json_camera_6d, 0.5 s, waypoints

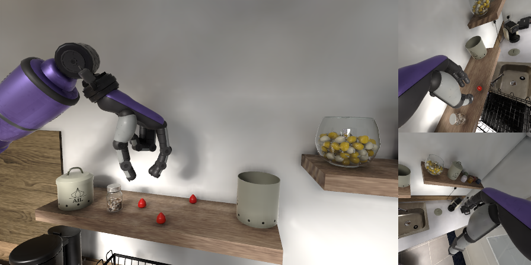R 271 -57 65, -1 99 10, 86 -4 51, 168, tips 26 -18 216, 37 182 218, 7 183 219, -22 184 213, -49 181 180. L -162 111 612, -1 99 10, -82 5 -58, 44, tips 27 -44 218, 42 -114 220, 11 -114 219, -17 -70 116, -37 -68 105. Camera 1716, 1 -99 -10
{"right": {"position": [0.271, -0.057, 0.065], "rotation": [-0.513, -0.097, 0.853, 0.859, -0.043, 0.511], "gripper": 0.168, "thumb": [0.026, -0.018, 0.216], "index": [0.037, 0.182, 0.218], "middle": [0.007, 0.183, 0.219], "ring": [-0.022, 0.184, 0.213], "little": [-0.049, 0.181, 0.180]}, "left": {"position": [-0.162, 0.111, 0.612], "rotation": [0.579, 0.087, -0.811, -0.815, 0.055, -0.576], "gripper": 0.044, "thumb": [0.027, -0.044, 0.218], "index": [0.042, -0.114, 0.220], "middle": [0.011, -0.114, 0.219], "ring": [-0.017, -0.070, 0.116], "little": [-0.037, -0.068, 0.105]}}

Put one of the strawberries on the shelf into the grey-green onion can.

{"right": {"position": [0.271, -0.057, 0.064], "rotation": [-0.513, -0.095, 0.853, 0.859, -0.042, 0.511], "gripper": 0.168, "thumb": [0.026, -0.018, 0.216], "index": [0.037, 0.182, 0.218], "middle": [0.007, 0.183, 0.219], "ring": [-0.022, 0.184, 0.213], "little": [-0.049, 0.181, 0.180]}, "left": {"position": [-0.143, 0.171, 0.618], "rotation": [0.593, 0.092, -0.800, -0.805, 0.046, -0.591], "gripper": 0.019, "thumb": [0.028, -0.065, 0.213], "index": [0.040, -0.103, 0.216], "middle": [0.011, -0.105, 0.216], "ring": [-0.017, -0.071, 0.112], "little": [-0.037, -0.068, 0.101]}}
